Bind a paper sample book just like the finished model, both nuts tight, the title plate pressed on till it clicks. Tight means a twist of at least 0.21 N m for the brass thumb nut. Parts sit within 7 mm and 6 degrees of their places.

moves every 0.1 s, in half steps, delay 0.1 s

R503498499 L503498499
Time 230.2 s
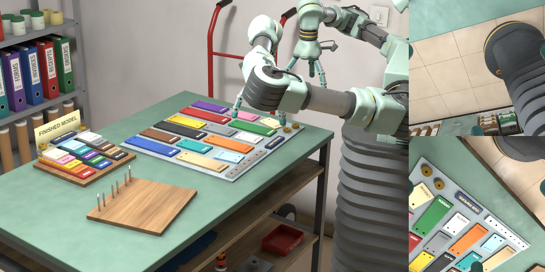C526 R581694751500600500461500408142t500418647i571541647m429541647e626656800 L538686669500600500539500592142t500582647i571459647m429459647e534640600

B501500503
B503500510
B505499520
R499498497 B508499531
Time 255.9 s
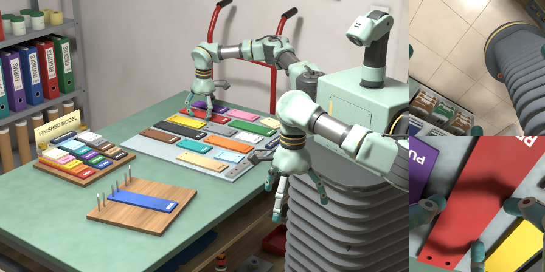C526 R493749814497600496443495418067t500454647i533521646m467521646e561679793 L546703574500600500446500584142t500582647i571459647m429459647e601657532

Rt500511498i492494498m508494498
hold
hold
R501494498
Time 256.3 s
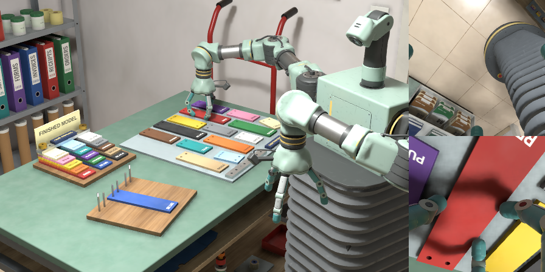C526 R493749814497600496443494418062t500454646i529520645m471520645e561679793 L547703575500600500446500584142t500582647i571459647m429459647e601657532

R501486498t500510499i498495500m502496500
R501462498t500509499i500496500m501496500
R503438499m500496500
R505418498t500507499
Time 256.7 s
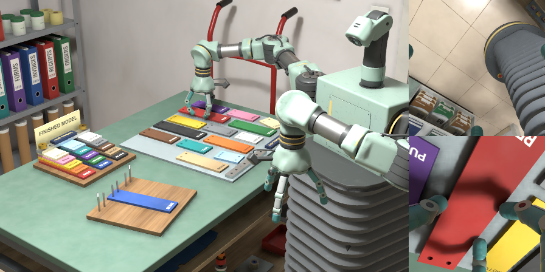C526 R493744814497600495443494418061t500455646i528520646m472521646e561677793 L546703575501600500446500584142t500582647i571459647m429459647e601657532

R504410495i501496499
R498412475m499496500
R489418450500498500500e495472496
R476444407500496500500
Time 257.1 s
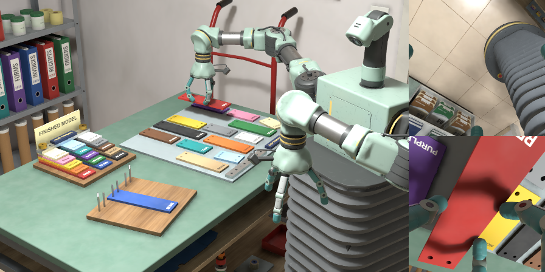C526 R492729810497600496443494418061t500455646i529521645m471521646e562670793 L547703575500600500446500584142t500582647i571459647m429459647e601657532

R465470377i501497500
R459490355498494499500
R458496348
R459496346497494501500
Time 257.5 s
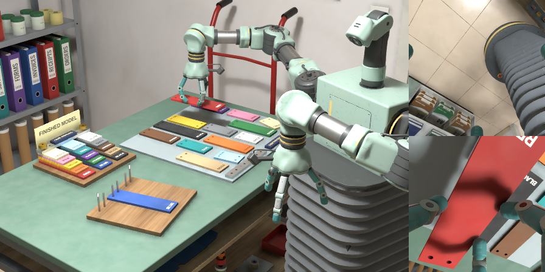C526 R485726787497600495446495416061t500455646i529521645m471521646e557670792 L546703574500600500446500584142t500582647i571459647m429459647e601657532

R459498346e435526484
R460496348497494501500e425528477
R460496348497494501500e411530469
R460496348e402526459
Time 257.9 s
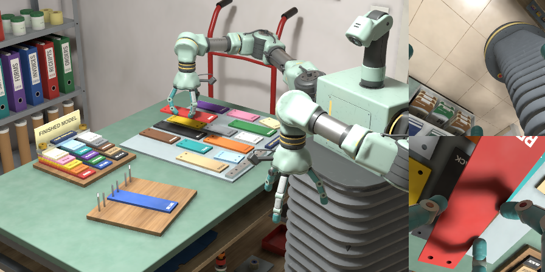C526 R477726761497600495448494415061t500455646i529521645m471521646e545674788 L546703575500600500446500584142t500582647i571459647m429459647e601657532

R458496348497494501500e398530453
R458496348
R458496348497494501500
R460496348499496502500
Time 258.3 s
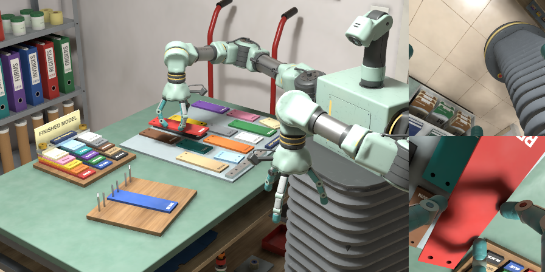C526 R469726734497600494451493413061t500455646i529521645m471521646e527680779 L546703575500600500446500584142t500582647i571459647m429459647e601657532

R461496347499494502500
R461496347
R458496348497494501500
R458496348
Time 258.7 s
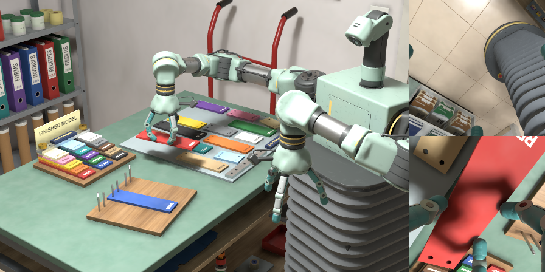C526 R461726707496600493453492412061t500455646i529521645m471521646e509685762 L546703574500600500446500584142t500582647i571459647m429459647e601657532

R460496348497494501500
R460496348499494502500
R460496348499494502500
R460496348499496502500
